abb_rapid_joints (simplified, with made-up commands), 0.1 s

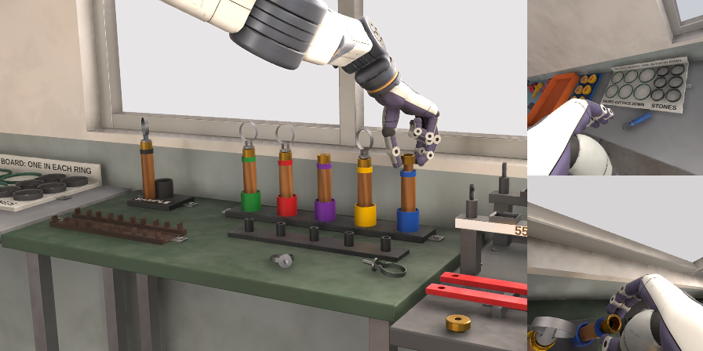R joints -15 61 22 64 32 -59 57, 333 -817 937, -1 0 -100, 18 -98 0, 26, tips 15 25 124, 24 66 125, 6 65 125, -10 42 57, -22 42 51. L joints 56 4 -45 93 17 -103 46, 610 -5 1147, 0 0 -100, -100 0 0, 96, tips 15 12 123, 21 -106 124, 4 -106 125, -13 -107 122, -28 -104 102. Torso joints 842. Base. Camera -955 -277 1220, 95 -21 -22, -23 -97 -3
T_ROB_R: MoveAbsJ [-14.7,60.9,22.1,63.8,31.6,-59.0,56.7], v10, fine, tool0;
T_ROB_R: g_MoveTo 25.7;
T_ROB_R: Set_thumb [14.9,25.0,124.4];
T_ROB_R: Set_index [23.7,66.0,125.0];
T_ROB_R: Set_middle [6.4,65.5,125.2];
T_ROB_R: Set_ring [-9.9,42.3,56.7];
T_ROB_R: Set_little [-21.6,41.5,51.4];
T_ROB_L: MoveAbsJ [56.2,4.1,-44.8,92.6,16.7,-103.2,46.4], v10, fine, tool0;
T_ROB_L: g_MoveTo 96.0;
T_ROB_L: Set_thumb [15.0,12.0,123.1];
T_ROB_L: Set_index [21.1,-105.6,124.2];
T_ROB_L: Set_middle [4.0,-106.2,125.3];
T_ROB_L: Set_ring [-12.6,-106.9,121.5];
T_ROB_L: Set_little [-28.2,-104.4,102.2];
Set_torso [842.1];
Set_base [0.0,0.0,0.0];

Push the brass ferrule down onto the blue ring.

T_ROB_R: MoveAbsJ [-14.5,61.0,22.0,63.7,31.6,-59.0,56.6], v10, fine, tool0;
T_ROB_R: g_MoveTo 29.2;
T_ROB_R: Set_thumb [14.9,24.6,124.3];
T_ROB_R: Set_index [23.6,69.2,125.0];
T_ROB_R: Set_middle [6.4,68.7,125.1];
T_ROB_R: Set_ring [-9.9,42.4,61.7];
T_ROB_R: Set_little [-20.6,39.5,57.3];
T_ROB_L: MoveAbsJ [56.2,4.1,-44.8,92.5,16.7,-103.2,46.4], v10, fine, tool0;
Set_base [0.0,0.1,0.0];
